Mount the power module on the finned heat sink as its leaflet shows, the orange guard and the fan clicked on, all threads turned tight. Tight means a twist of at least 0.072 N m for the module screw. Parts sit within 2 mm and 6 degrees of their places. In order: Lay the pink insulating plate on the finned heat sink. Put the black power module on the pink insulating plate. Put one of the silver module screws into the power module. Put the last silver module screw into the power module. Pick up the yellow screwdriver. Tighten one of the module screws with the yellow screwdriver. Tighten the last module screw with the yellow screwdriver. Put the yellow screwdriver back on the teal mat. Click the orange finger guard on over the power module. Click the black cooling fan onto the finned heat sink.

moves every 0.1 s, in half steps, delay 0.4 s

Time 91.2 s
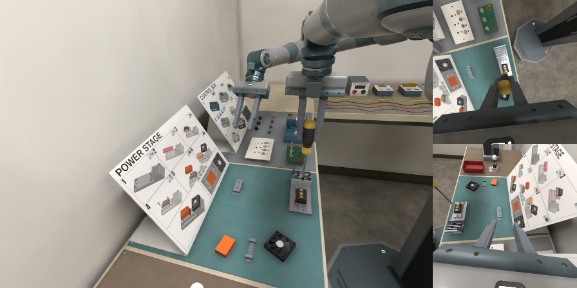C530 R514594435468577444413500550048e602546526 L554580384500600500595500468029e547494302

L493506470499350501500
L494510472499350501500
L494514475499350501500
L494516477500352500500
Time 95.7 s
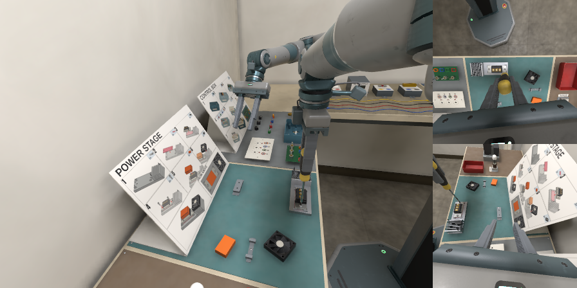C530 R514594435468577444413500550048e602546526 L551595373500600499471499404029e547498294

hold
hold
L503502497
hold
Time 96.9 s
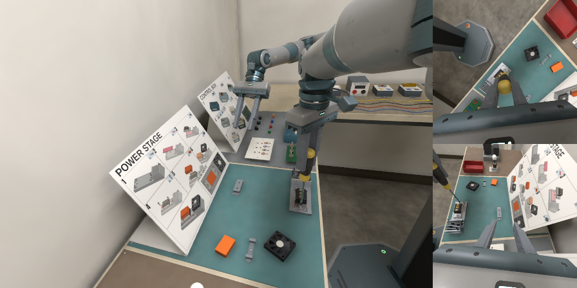C530 R514594435468577444413500550048e602545526 L551595373500600500415500447029e547499293

L501498499501342501500
L503498497500342500500e500494503
L503498497500342500500
L503498497500342500500
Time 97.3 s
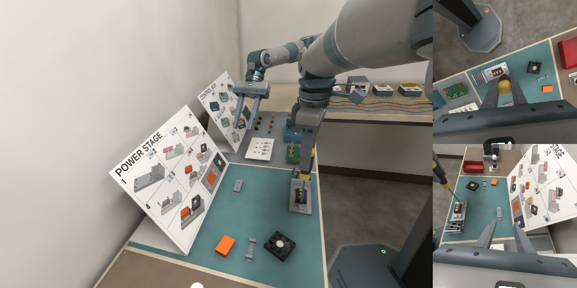C530 R514594435468577444413500550048e602546526 L551594373500600500457500410029e548497293

L503498500500340500500e500492506
L501498499501340501500
L501498499501340501500
L503498497501342501500e501490504
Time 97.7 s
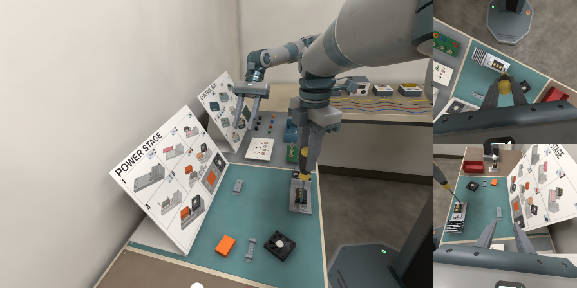C530 R514594435468577444413500550048e602546526 L551594373500600500528500404029e548496294

L503498497500342500500
L503498497500342500500
L504498499500342500500
L504498499500340500500e501490504
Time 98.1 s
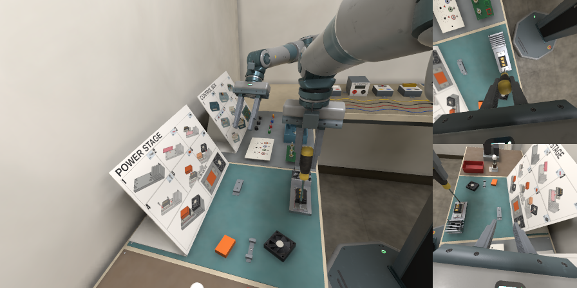C530 R514594435468577444413500550048e602545526 L551594373500600500594500467029e548495294

L503498497501340501500
L503496497500340500500
L503496497500342500500
L503498497500342500500e500492508
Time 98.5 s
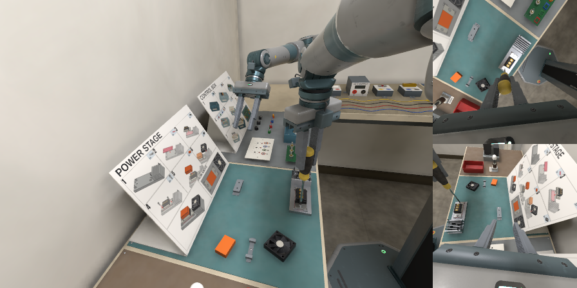C530 R514594435468577444413500550048e602546526 L551594373500600500588500548029e548494295

L501498499500342500500
L501500499499344501500
L503504500500378500500e500492511
L503508497500428500500
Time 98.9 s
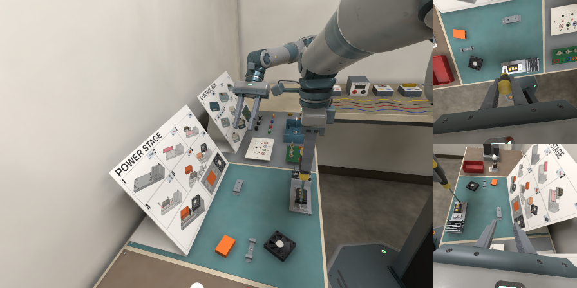C530 R514594435468577444413500550048e602546526 L551594373500600500523500597029e548492295

L503508497500504500500
L501506499500572500500
L501504499500622500500
L501502499500648500500e497514497
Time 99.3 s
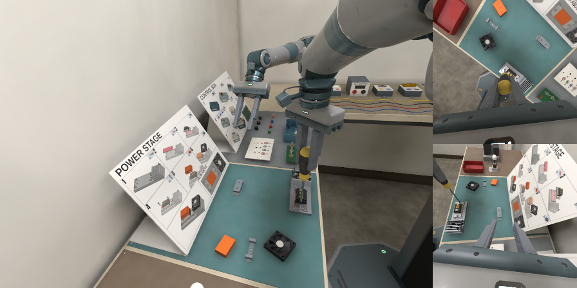C530 R514594435468577444413500550048e602545526 L551594373500600500445500584029e548490296

L501502496501658501500
L501502496501660501500
L501502496501662501500
L501502499500662500500e497512497
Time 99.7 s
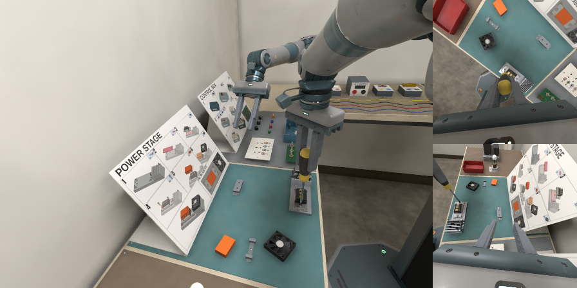C530 R514594435468577444413500550048e602546526 L551595373500600500452500588029e548491297

L501502499500662500500
L501502499500662500500
L501502499500662500500e497512497
L501502499500664500500
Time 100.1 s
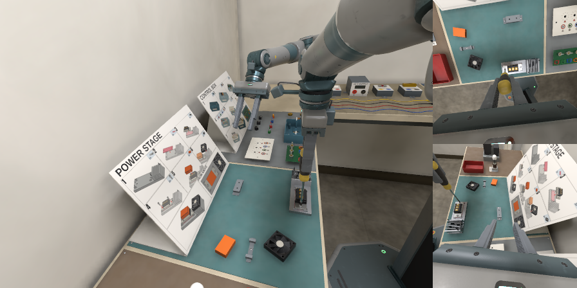C530 R514594435468577444413500550048e602546526 L551595373500600500540500592029e548493296

L501502499500664500500
L501502499500664500500e499510496
L500502497501662499500
L500502497501662499500e499512496
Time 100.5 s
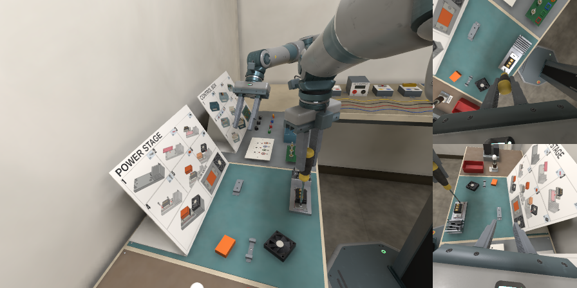C530 R514594435468577444413500550048e602546526 L551595373500600499591500540029e548494295

L501502499500662500500
L503502497501662501500e499510499
L503502497501662501500
L503502497500664500500
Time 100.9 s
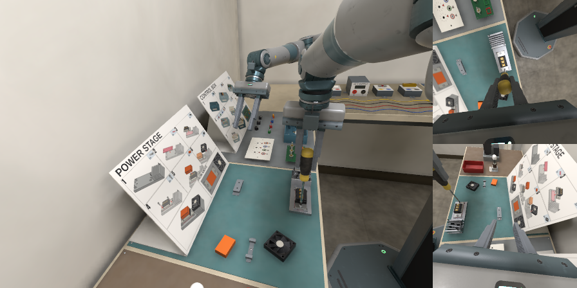C530 R514594435468577444413500550048e602546526 L551595373500600499591500457029e548495295

L501502499500664500500e499510499
L501502499500664500500
L501502499500660500500
L503502497500628500500e499508501
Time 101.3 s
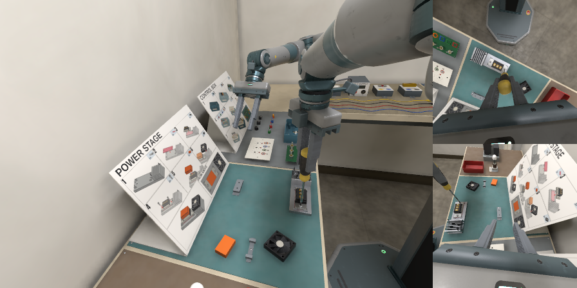C530 R514594435468577444413500550048e602545526 L551595373500600500518500402029e548496294

L503502497500582500500
hold
hold
hold
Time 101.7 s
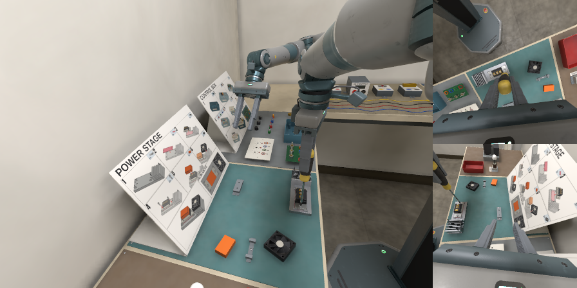C530 R514594435468577444413500550048e602546526 L551595373500600500438500422029e547497294

hold
L503496497500496500500
L503492497500484500500
L503490497501444501500
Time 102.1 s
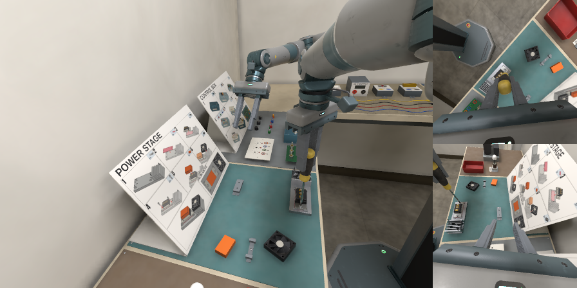C530 R514594435468577444413500550048e602545526 L551595373500600500415500448029e547497294

L503490497500402500500e501490501
L503494497500368500500e501488504
L503496497500350500500
L501498499500344500500
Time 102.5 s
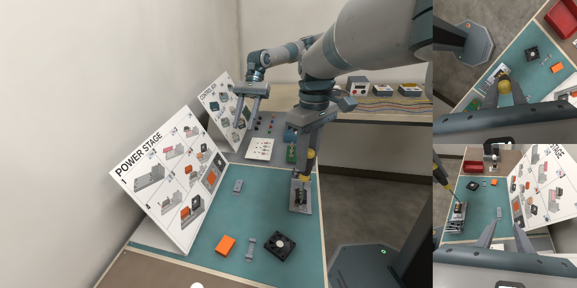C530 R514594435468577444413500550048e602545526 L551595373500600500416500446029e547497294

L501498499501342501500
L503498497501342501500e501492501
L503498497501342501500
L503498497500342500500
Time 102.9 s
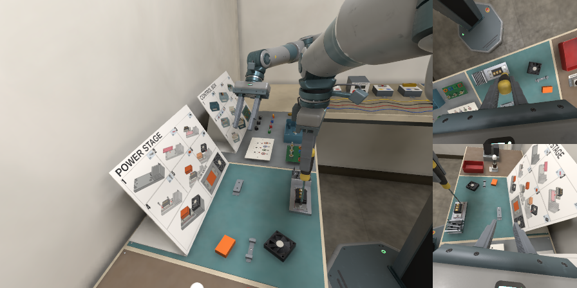C530 R514594435468577444413500550048e602545526 L551594373500600500459500409029e548496294

L503498497500340500500
L501498499500340500500e500492506
L501498499500340500500
L501498499501342501500
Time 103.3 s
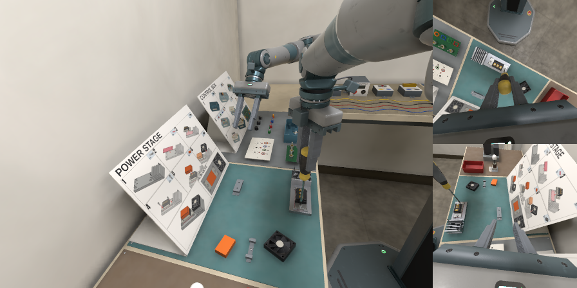C530 R514594435468577444413500550048e602546526 L551594373500600500540500408029e548494294

L504498499501342501500e501488507
L503498497501342501500
L503498497500342500500
L503498497500340500500e501488507
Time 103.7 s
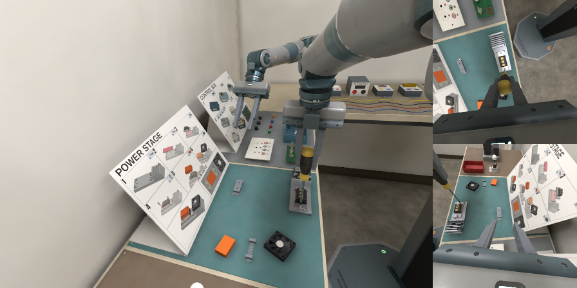C530 R514594435468577444413500550048e602546526 L551594373500600500591500459029e548493295

L504498499500340500500
L504498499500340500500
L503498497500342500500
L501498499500342500500e501486507
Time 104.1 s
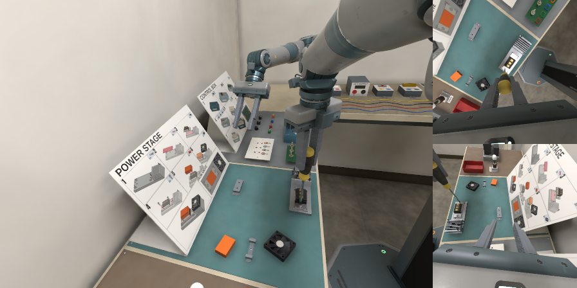C530 R514594435468577444413500550048e602546526 L551594373500600500587500550029e548492295

L501498499500342500500
L501498499500346500500
L503502497500382500500
L503508497499434501500
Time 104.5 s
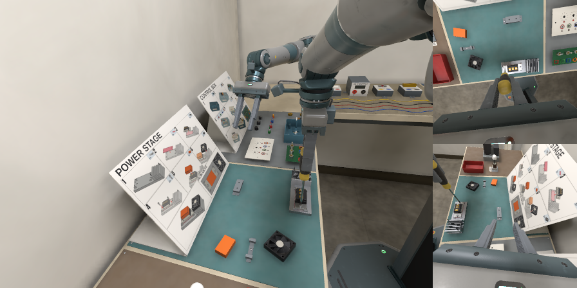C530 R514594435468577444413500550048e602546526 L551594373500600500521500598029e549490296

L503508497499512501500
L503506497500578500500e497512503
L503504497500626500500
L501502496500648500500
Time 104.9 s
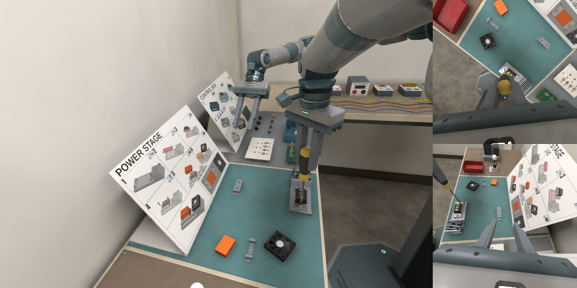C530 R514594435468577444413500550048e602545526 L551594373500600500444500583029e549488297

L503502497500658500500e496518496
L501502496500660500500
L500502497500662500500e497514497
L500502497500662500500
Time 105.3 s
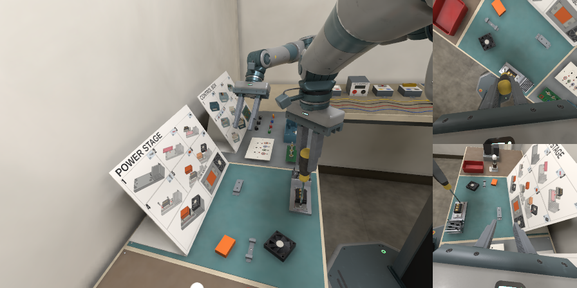C530 R514594435468577444413500550048e602546526 L551595373500600500454500589029e549489298

L501502499500662500500
L503502497500662500500e497514497
L503502497500662500500
L503502497500662500500
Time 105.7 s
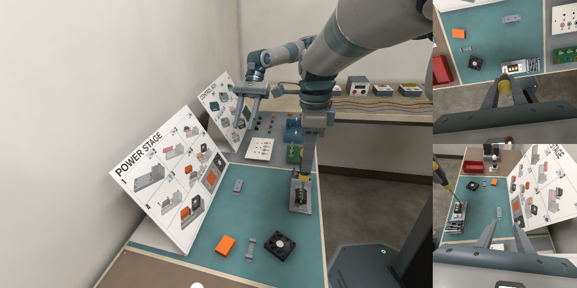C530 R514594435468577444413500550048e602545526 L551595373500600500533500594029e548491297

L501502499500662500500e497516494
L501502499500662500500e499510499
L501502499500664500500
L501502499500664500500
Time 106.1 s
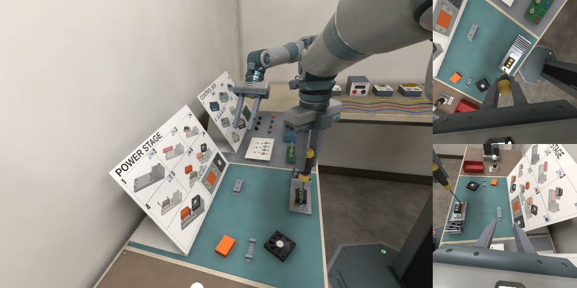C530 R514594435468577444413500550048e602545526 L551595373500600499593500538029e548492296

L501502499500662500500e497514494
L501502499500662500500
L503502497500662500500e499508499
L503502497500662500500
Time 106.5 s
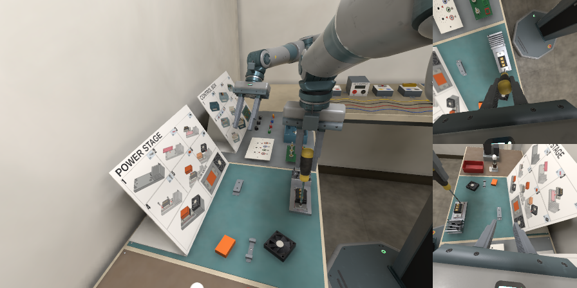C530 R514594435468577444413500550048e602546526 L551595373500600499590500456029e548494296

L503502497500662500500
L501502499500662500500e499510499
L501502499500660500500
L503502497500624500500
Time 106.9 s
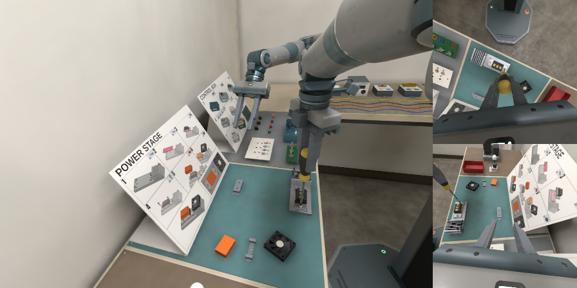C530 R514594435468577444413500550048e602545526 L551595373500600500515500401029e548495295

L503502497500578500500
hold
hold
hold
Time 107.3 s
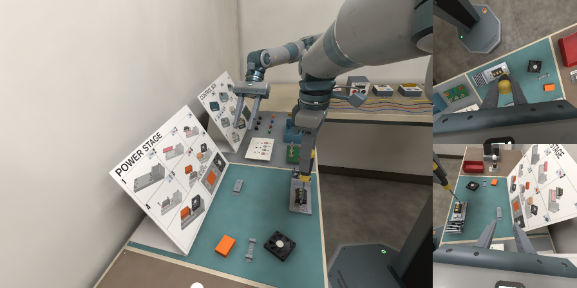C530 R514594435468577444413500550048e602546526 L551595373500600500445500417029e548496294

hold
L503496497500496500500
L503492497500484500500
L503490497500444500500e501490501
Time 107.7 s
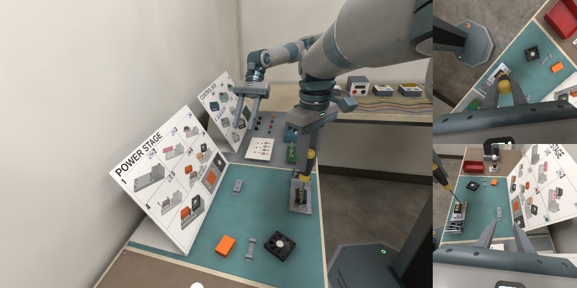C530 R514594435468577444413500550048e602546526 L551595373500600500415500448029e548497294

L503490497500400500500e501488501
L503494497500366500500e501488504
L501496499500350500500
L501498499500344500500
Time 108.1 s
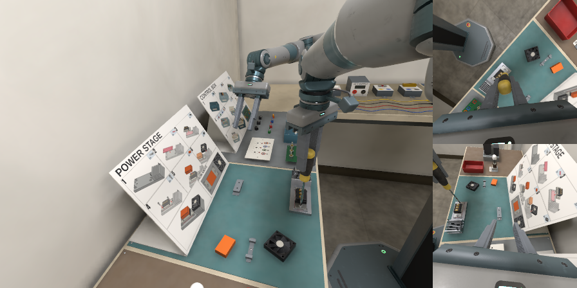C530 R514594435468577444413500550048e602546526 L551595373500600500416500445029e548496294

L501498499501342501500
L501498499501342501500e501490504
L503498497501342501500
L503498497500342500500
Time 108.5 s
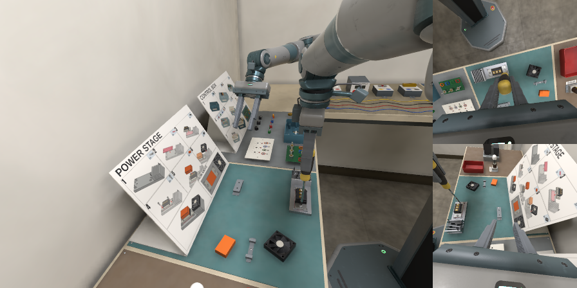C530 R514594435468577444413500550048e602546526 L551594373500600500469500405029e548494295

L503498497500342500500
L503498497500342500500e500492506
L503498497500342500500
L503498497500340500500e501486507
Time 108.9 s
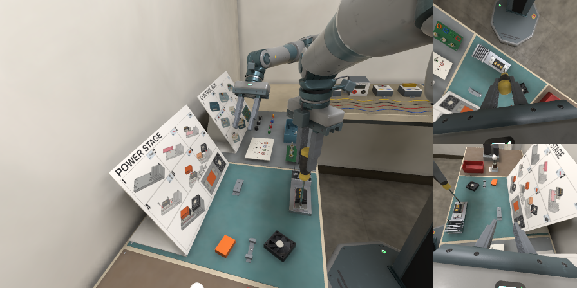C530 R514594435468577444413500550048e602546526 L551594373500600500549500413029e548493295

L503498500501340501500
L501498499501340501500
L501498499501342501500e503484508
L503498497500342500500
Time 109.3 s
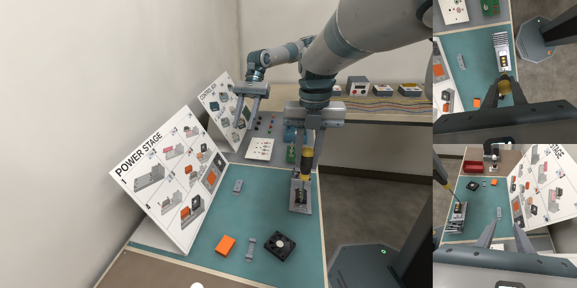C530 R514594435468577444413500550048e602545526 L551594373500600500598500478029e548492296

L503498497500342500500
L503496497500340500500
L503498497500340500500e502488510
L503498497500340500500
